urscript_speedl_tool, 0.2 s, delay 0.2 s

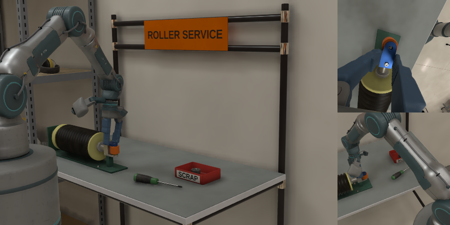R -267 454 1857, -11 99 -11, -70 -15 -70, 31. Base. Camera 573, 0 18 98, 100 2 0

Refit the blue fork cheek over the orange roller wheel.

speedl(in_tool([0.000, 0.000, 0.000, 0.00, 0.00, 0.00]), a=5)
rq_move(131)
set_base([0.000, 0.000, 0.00])
